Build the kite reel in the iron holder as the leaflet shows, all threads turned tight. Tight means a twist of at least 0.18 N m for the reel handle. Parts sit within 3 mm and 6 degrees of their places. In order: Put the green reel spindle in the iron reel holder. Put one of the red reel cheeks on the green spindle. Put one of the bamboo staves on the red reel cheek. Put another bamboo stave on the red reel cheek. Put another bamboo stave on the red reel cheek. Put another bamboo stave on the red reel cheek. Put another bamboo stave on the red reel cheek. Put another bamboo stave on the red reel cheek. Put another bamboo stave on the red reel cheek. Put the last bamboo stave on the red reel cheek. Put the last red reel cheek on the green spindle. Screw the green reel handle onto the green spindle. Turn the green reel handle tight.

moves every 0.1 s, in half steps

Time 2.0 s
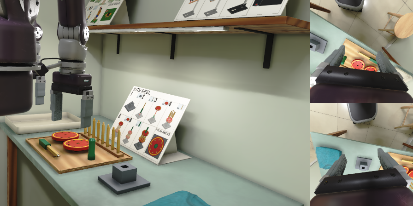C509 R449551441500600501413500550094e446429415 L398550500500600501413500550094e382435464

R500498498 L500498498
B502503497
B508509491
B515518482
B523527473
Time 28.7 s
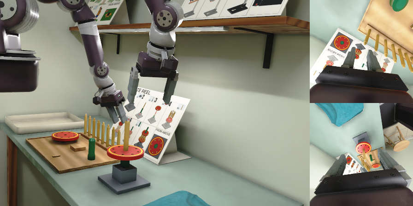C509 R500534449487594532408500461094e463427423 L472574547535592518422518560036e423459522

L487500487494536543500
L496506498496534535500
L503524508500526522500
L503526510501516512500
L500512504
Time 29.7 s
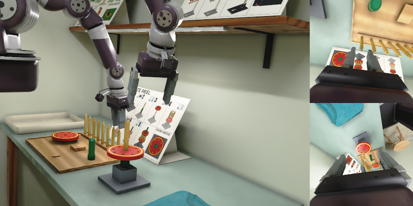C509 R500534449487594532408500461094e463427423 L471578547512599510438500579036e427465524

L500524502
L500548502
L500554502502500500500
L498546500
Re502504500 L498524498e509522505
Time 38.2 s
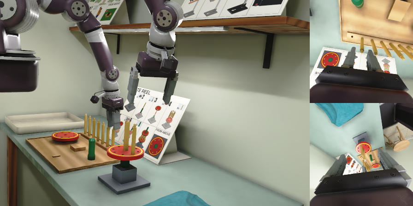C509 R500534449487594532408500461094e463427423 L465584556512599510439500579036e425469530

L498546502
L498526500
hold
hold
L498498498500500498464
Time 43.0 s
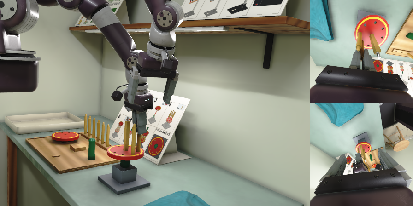C509 R500534449487594532408500461094e463427423 L495566485512599510439500579012e436463484

hold
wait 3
L498496502
hold
hold
hold
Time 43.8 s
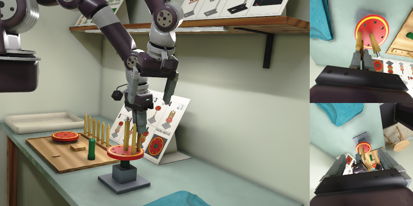C509 R500534449487594532408500461094e463427423 L495565485512599510439500579012e436463484

L496498500500500500510
L496498500500500500508
hold
hold
L498476500
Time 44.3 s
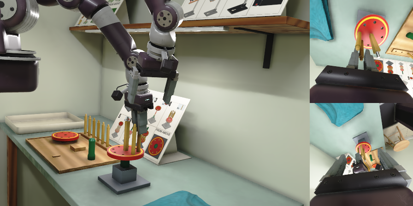C509 R500534449487594532408500461094e463427423 L495565485512599510439500579020e436463484

L498438500
L493416509
L484420524
L475446549500500500516
L464480576
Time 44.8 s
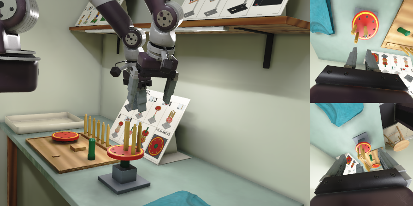C509 R500534449487594532408500461094e463427423 L492548493513599510439500579036e431448488

L455508593
L455524593
L455532591
L455536591
L457538589
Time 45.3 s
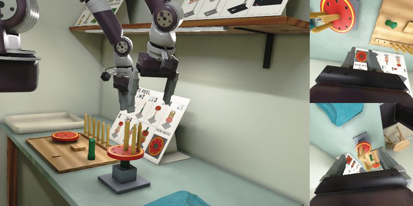C509 R500534449487594532408500461094e463427423 L480556518513599510439500579036e427447503

L457540589500498500500
L457538591
L457538591
L457540591
L457540589
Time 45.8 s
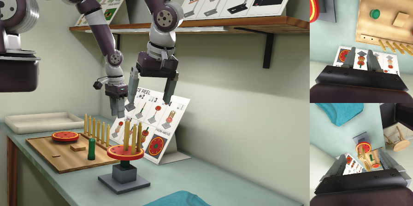C509 R500534449487594532408500461094e463427423 L469567543513599509439500579036e425453519

L457538589
L457538589
L458538581
L462534564
L474524539
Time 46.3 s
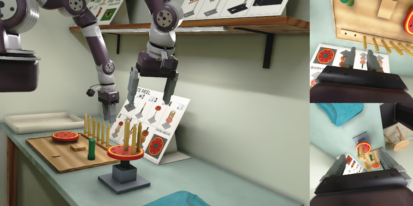C509 R500534449487594532408500461094e463427423 L459577564513599509438500579036e420462534

L486510518
hold
hold
hold
hold
hold
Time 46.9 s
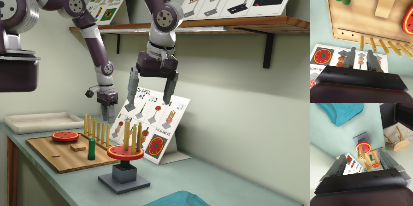C509 R500534449487594532408500461094e463427423 L458578565513599510438500579036e420464536

hold
L498524500
L500550500
L498554500498500500500
L498546500
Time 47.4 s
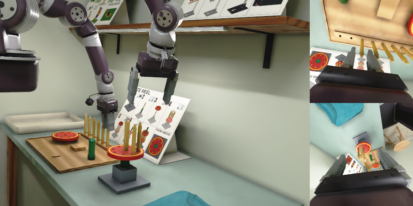C509 R500534449487594532408500461094e463427423 L458588565512599509438500579036e421471537

L498526500
L498506500
hold
L498498498502500500464
hold
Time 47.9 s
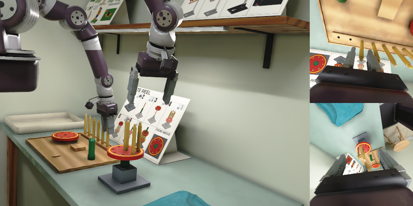C509 R500534449487594532408500461094e463427423 L458590565512599510438500579036e421475537

hold
hold
hold
hold
hold
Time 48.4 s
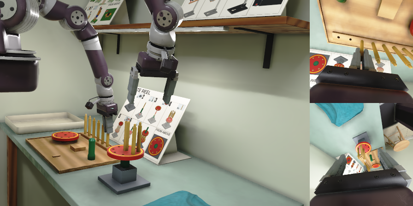C509 R500534449487594532408500461094e463427423 L458590565512599510438500579012e421474537

hold
L498490500
L500454498
L503418492500504500500
L514416462498512502500
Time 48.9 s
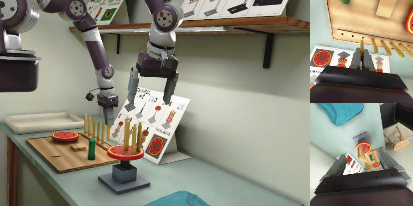C509 R500534449487594532408500461094e463427423 L459579564513599510440500580012e420466536

L529434433498522502500
L537452416498528502500
L541458409498530502500
L543460407498530500500
L541460407498530500500
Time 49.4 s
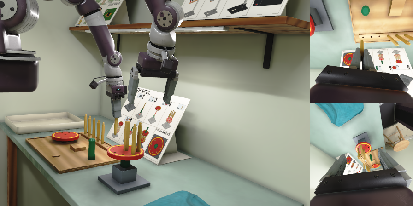C509 R500534449487594532408500461094e463427423 L470566541513599506463499593012e424454522

L541460407498530500500
L541462407498530500500
L541462407498530500500
L543460407498530498500
L541468409498530498500
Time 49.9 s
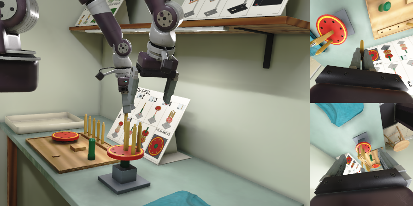C509 R500534449487594532408500461094e463427423 L482556516515599502490499599012e427448506

L537476416498526500500
L534484424498522500500
L531492430500520498500
L529500435500518496500
L524508441500516498500
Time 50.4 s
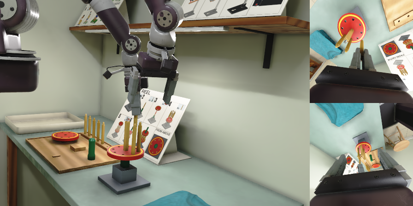C509 R500534449487594532408500461094e463427423 L491554496515599499509499600012e431450495

L514526462498510498500
L504540483498506498500
L500530498
hold
hold
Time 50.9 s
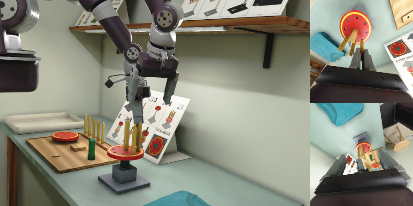C509 R500534449487594532408500461094e463427424 L493560492516599498513500599012e434456493

hold
hold
hold
hold
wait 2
L496504500
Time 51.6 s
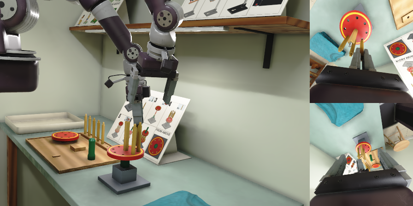C509 R500534449487594532408500461094e463427423 L493560492516599498513500599012e434456493

L496512500
L496516502
L498516502
L498514500
L496512500
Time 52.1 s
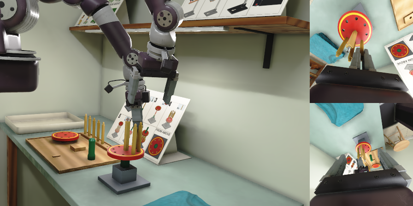C509 R500534449487594532408500461094e463427423 L493565493515599498513500599012e435459493

L496506500
hold
hold
hold
hold
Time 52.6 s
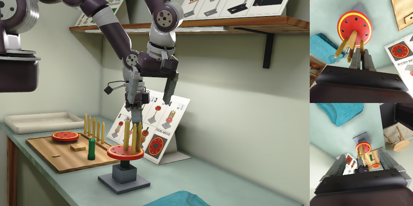C509 R500534449487594532408500461094e463427423 L493566493516599498513500599012e435460493

hold
hold
hold
L498498500500500500510
L498498500500500500508
hold
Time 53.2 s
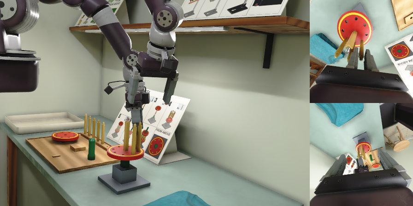C509 R500534449487594532408500461094e463427423 L493566493515599498513500599020e435460493

hold
L496478500
L496440500
L494418505500496500500
L490418515500492500500
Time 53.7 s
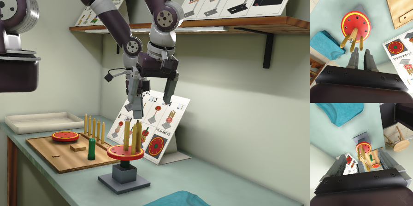C509 R500534449487594532408500461094e463427423 L492553493516599498511500599020e432452493

L479440534500484502500
L470474555500474502500
L461500572500468502516
L454516583500468502500
L453524587500470502500
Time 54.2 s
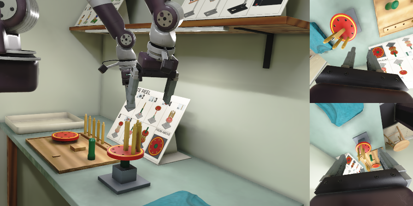C509 R500534449487594532408500461094e463427423 L483550511515599502486500599036e427444501

L453530585500474502500
L454534583502478500500
L455536585502480500500
L455536587502480500500
L455536587502478500500
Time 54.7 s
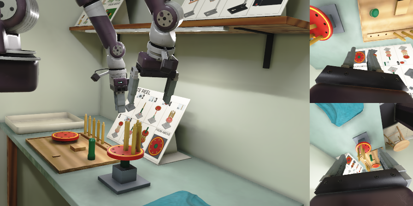C509 R500534449487594532408500461094e463427423 L472560535514599505465500594036e424448515

L453536585502478500500
L455534585502478500500
L455536585502478500500
L457536585502478500500
L455536585502480500500
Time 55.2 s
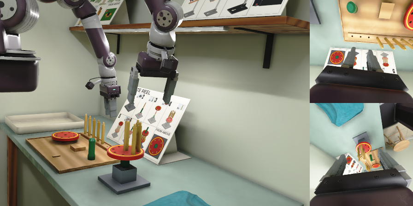C509 R500534449487594532408500461094e463427423 L460570558512599508447500585036e420455530

L455536585502480498500
L458534575502484498500
L464530558502490500500
L474522537
L488508515
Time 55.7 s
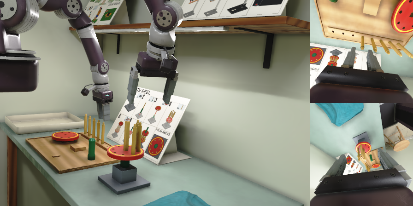C509 R500534449487594532408500461094e463427423 L451578574512599509439500579036e415464541

L496500502
hold
hold
hold
hold
hold
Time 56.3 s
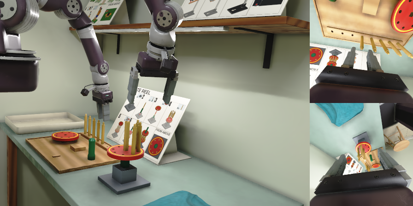C509 R500534449487594532408500461094e463427423 L451578574512599510439499579036e415464541

L498524500
L498548500500500498500
L498554500
L498546500
L498526498500500500500
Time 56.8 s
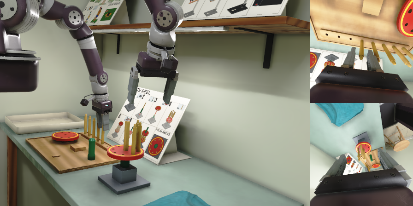C509 R500534449487594532408500461094e463427423 L451590574512599510439500579036e416474543

L498506498
hold
L498498500500500500464
hold
hold
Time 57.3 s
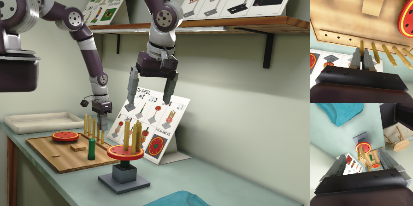C509 R500534449487594532408500461094e463427423 L451590574512599509439500579012e416475543

hold
L500490498
L500452496
L501416490
L508418457
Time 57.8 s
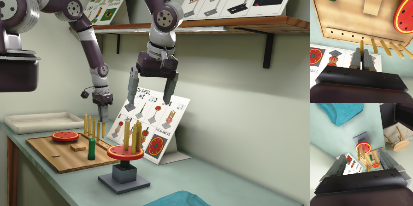C509 R500534449487594532408500461094e463427423 L452578572513599510439500579012e415466541

L516440424
L523456407
L524464401
L524468399
L524468399
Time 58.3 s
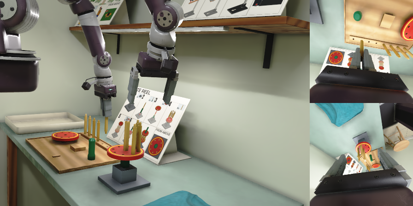C509 R500534449487594532408500461094e463427423 L458568547512599510439500579012e420452526

L523466397
L521468397
L521468397500500500500
L524468399
L522468401
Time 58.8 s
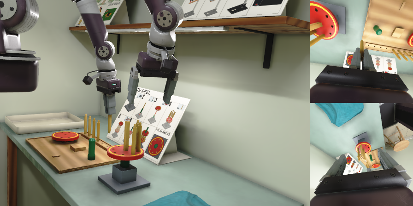C509 R500534449487594532408500461094e463427423 L466559519513599511438499579012e422444507

L522468399
L522474401
L524478403
L521486407
L521494413
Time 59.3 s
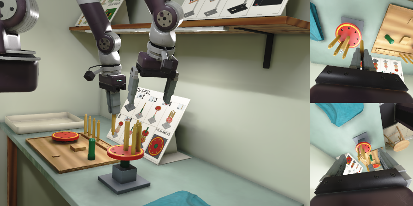C509 R500534449487594532408500461094e463427423 L472553493512599510439499579012e422441490

L524498421
L531500426
L538502436
L541508448
L527528469
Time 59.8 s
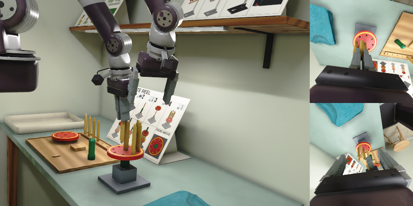C509 R500534449487594532408500461094e463427424 L482555476512599510439500579012e427448480

L511542489
L500530498
hold
L496500500
hold
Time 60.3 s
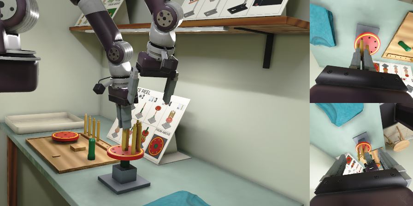C509 R500534449487594532408500461094e463427424 L483560475513599509439500579012e429453479

hold
hold
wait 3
L496504500
L496510500
L498514500
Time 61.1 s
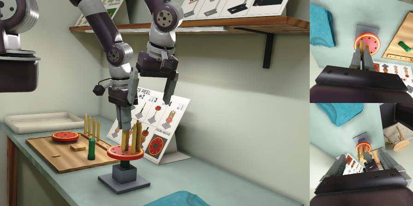C509 R500534449487594532408500461094e463427423 L483562475512599510439500579012e430454479

L498514500
L498514500
L496512500
hold
L498500500
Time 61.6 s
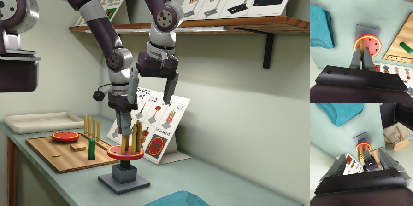C509 R500534449487594532408500461094e463427423 L483565475512599510439500579012e431457478

hold
hold
L496498500500500500510
L496498500500500500508
hold
hold
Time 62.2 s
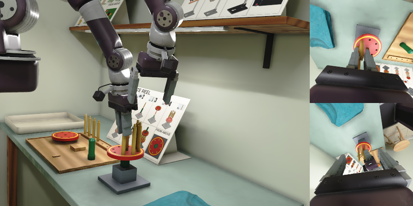C509 R500534449487594532408500461094e463427424 L483565475512599510439500579020e431457478

L498492500
L498456500
L496422502
L490414517
L484430538500500500516
